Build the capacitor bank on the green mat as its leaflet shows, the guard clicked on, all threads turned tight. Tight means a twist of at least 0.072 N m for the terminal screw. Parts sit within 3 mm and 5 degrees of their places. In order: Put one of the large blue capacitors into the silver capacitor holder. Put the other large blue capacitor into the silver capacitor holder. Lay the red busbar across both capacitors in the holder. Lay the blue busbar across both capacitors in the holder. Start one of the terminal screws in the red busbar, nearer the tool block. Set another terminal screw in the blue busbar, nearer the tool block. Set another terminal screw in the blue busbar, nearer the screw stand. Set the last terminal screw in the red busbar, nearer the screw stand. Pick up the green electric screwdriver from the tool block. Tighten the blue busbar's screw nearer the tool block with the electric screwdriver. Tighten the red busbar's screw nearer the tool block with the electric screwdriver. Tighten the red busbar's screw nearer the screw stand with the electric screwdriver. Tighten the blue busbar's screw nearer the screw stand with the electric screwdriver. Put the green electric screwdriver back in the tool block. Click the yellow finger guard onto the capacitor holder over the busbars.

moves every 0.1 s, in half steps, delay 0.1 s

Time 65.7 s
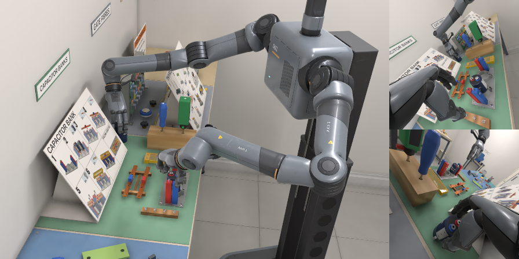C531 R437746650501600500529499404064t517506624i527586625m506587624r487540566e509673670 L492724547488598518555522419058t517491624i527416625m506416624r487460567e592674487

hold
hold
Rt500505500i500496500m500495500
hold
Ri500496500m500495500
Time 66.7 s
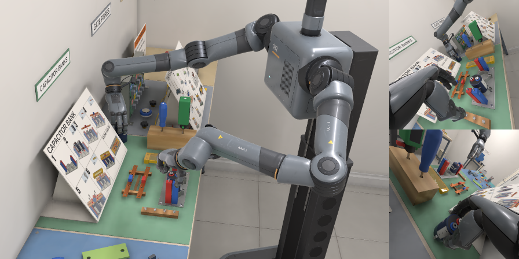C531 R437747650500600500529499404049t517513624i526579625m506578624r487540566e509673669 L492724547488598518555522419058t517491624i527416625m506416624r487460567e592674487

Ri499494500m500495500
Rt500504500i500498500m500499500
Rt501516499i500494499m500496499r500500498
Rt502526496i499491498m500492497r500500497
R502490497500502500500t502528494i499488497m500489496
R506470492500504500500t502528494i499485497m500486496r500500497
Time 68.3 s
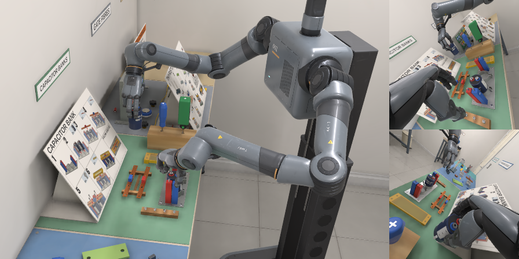C531 R455717630500600500485500401043t517515624i526574625m506574625r487541558e533693689 L491724547488598518555521419058t517491624i527416625m506416624r487460567e592674487

R570484422500544500500e545540481
R570492422500544500500e542538476
R568496421500542500500e538534471
R568498421498542499500e534532463
R569498424498544499500
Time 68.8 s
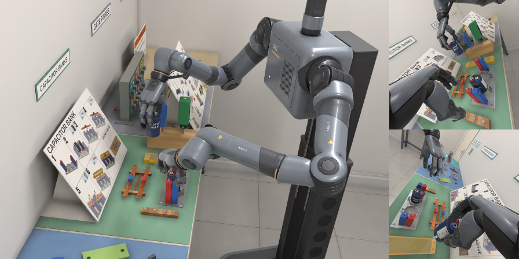C531 R473713610500600500448500415043t517515624i526574625m506574625r486542556e544703684 L492724547488598518555521419058t517491624i527416625m506416624r487460567e592674487

R569502424500544500500
R569508424500544500500
R560526432500544500500
R548552446500542500500
R529574466500532500500
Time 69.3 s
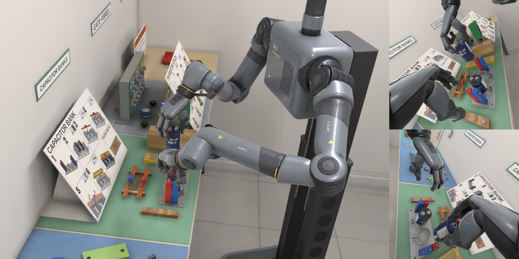C531 R492715589501600499418500443043t517515624i526574625m506574625r486542556e552710671 L492724547488598518555521419058t517491624i527416625m506416624r487460567e592674487

R512586486500520500500
R500578500500510500500
R499562504500504500500
R500536503
R500514500
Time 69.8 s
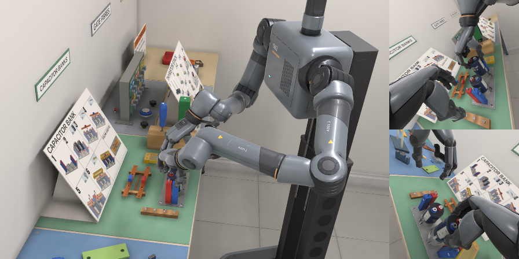C531 R495736585501600500409501459043t517515624i526574625m506574625r486542556e561713670 L492724547488598518555521419058t517491624i527416625m506416624r487460567e592674487

hold
hold
hold
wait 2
R499506502499500502500
R497514500499498502500
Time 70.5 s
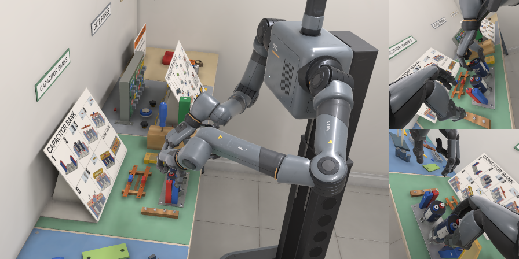C531 R495738585501600500409500458043t517515624i526574625m506574625r486542556e561713670 L492724547488598518555522419058t517491624i527416625m506416624r487460567e592674487

R499520502499498502500
R499522502
R499528502
R500526500
R500516500
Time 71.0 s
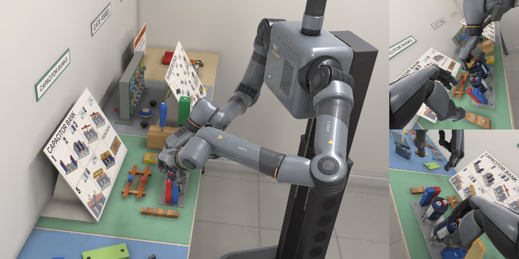C531 R495743585499600499409499458043t517515624i526574625m506574625r486542556e563713672 L492724547488598518555522419058t517491624i527416625m506416624r487460567e592674487

R500506500
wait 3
Lt500501500i500499500
Lt500505500i500493501m500510497
Lt500513500i501486501m500529481
Lt501519499i502482499m500537463
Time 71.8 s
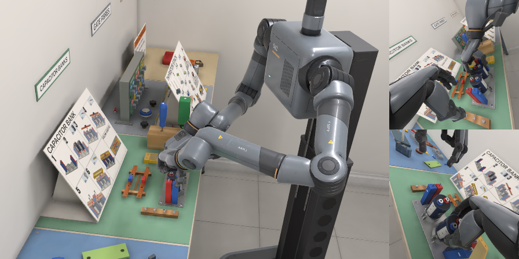C531 R495746585499600499409499458043t517515624i526574625m506574625r486542556e563713672 L492724547488598518555522419059t517492624i527415625m506418624r487460567e592674487

Lt500517498i501486498m500528459
Li501492498
Lt500504499
Lm500501494
Lm500500496
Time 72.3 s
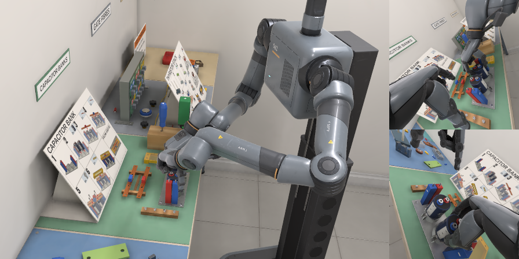C531 R495746585499600499409499458043t517515624i526574625m506574625r486542556e563713672 L492724547488598518555522419070t517512622i529395624m506456579r487460567e592674487

hold
hold
Lm500500499
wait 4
Rt503524495i499487497m500488496r500501500 Lt500498500i499505501
Rt501510499i500495499m500495499 Lt500493502i499512502
Rt500499500i500501500m500501500r500499500 Lt500490501i498516501
Rt500499500r500499500 Lt500486501i499513500
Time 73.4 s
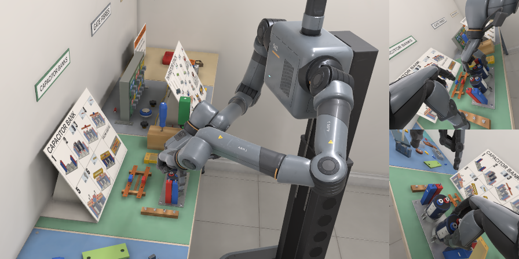C531 R495746585499600499409499458043t517515624i526574625m506574624r486543556e563713672 L492724547488598518555522419068t517511622i529398624m506456575r487460567e592674487

Rt500499500i500502500m500502500 Lt500487500i499511500
Rt500499500i500502500m500502500 Lt500489500i499511500
Rt500496500i500505500m500505500r500500501 Lt500488500i499512500
Rt500493500i501508500m500508500r500499505 Lt500487500i499511500
Rt500496500r500499507 Lt500489500i500505500
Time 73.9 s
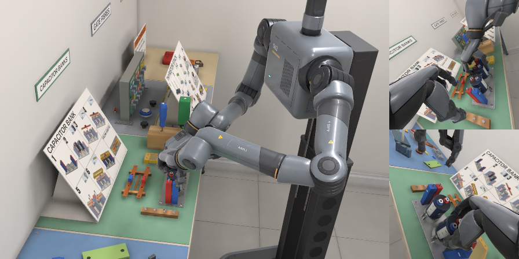C531 R495746585499600499409499458050t517511624i526578625m506577625r487542556e563713672 L492724547488598518555522419037t517492624i526421625m506456575r487460567e592674487

Rt500500499r500499507 Lt500501500i500501500
Rt500502500i500501500r500499505 Lt500496499i499509498m500500499r500500499
Rr500500504 Lt500501500i500502500m500501500r500501500
Rr500500502 Lt500496500m500500501r500501500
Lt500496500i500502500m500500501r500500501
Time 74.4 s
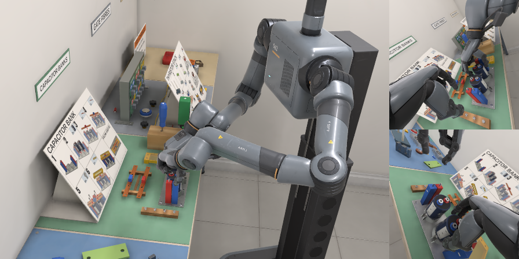C531 R495746585499600499409499458059t517509624i527584625m506584625r487540565e563713672 L492724547488598518555522419023t517483623i526431624m506456574r487460566e592674487

Lt501487498i499512497m500500498r500499498
Lt500499500i500499500m500500499r500499500
Lt500501500
Lm500500501
hold
